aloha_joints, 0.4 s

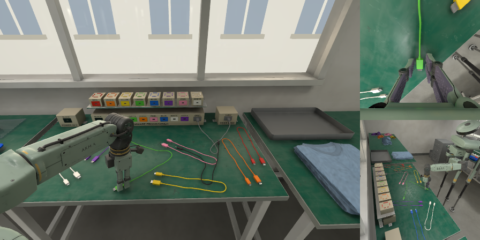R joints -90 107 99 103 -101 -86 -152, 585 338 27, -13 10 -99, -63 -77 0, 27. Torso joints 597. Base. Camera 243 22 568, 82 21 -54, 25 -97 0
[-1.570, 1.867, 1.721, 1.805, -1.757, -1.505, -2.650, 0.22, 0.597, 0.000, 0.000, 0.000]

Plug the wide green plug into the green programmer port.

[-1.566, 1.867, 1.739, 1.806, -1.752, -1.487, -2.652, 0.00, 0.597, 0.000, 0.000, 0.000]
